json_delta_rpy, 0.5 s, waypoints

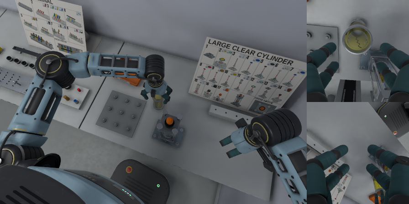R 401 -289 282, 0 0 -100, -78 63 0, 30, tips 18 -23 131, 19 23 131, -19 23 131, -19 -23 131. L 493 41 157, 0 -1 -100, 20 -98 1, 68, tips 19 43 131, 19 -42 131, -19 -42 132, -19 42 131. Base. Camera 212 -122 886, 32 21 -93, 45 -89 -5

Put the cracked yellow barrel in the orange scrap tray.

{"right": {"position": {"x": 0.0, "y": -0.1, "z": -0.1}, "rotation": {"roll": -0.1, "pitch": -0.3, "yaw": 0.1}, "grip": 0.26, "thumb": {"thumb_x": -0.1, "thumb_y": 0.3, "thumb_z": 0.0}, "index": {"index_x": 0.0, "index_y": -0.3, "index_z": 0.0}, "middle": {"middle_x": 0.0, "middle_y": 0.0, "middle_z": -0.1}, "ring": {"ring_x": 0.0, "ring_y": 1.1, "ring_z": -0.2}}, "left": {"position": {"x": -0.2, "y": -0.5, "z": -30.6}, "rotation": {"roll": 0.3, "pitch": -0.5, "yaw": 0.0}, "grip": 0.65, "thumb": {"thumb_x": 0.0, "thumb_y": 2.0, "thumb_z": 0.0}, "index": {"index_x": 0.0, "index_y": -3.1, "index_z": -0.1}, "middle": {"middle_x": 0.0, "middle_y": -2.9, "middle_z": -0.1}, "ring": {"ring_x": 0.0, "ring_y": 3.3, "ring_z": -0.1}}, "base": {"forward": -0.1, "left": -0.1, "turn_left": 0.0}}
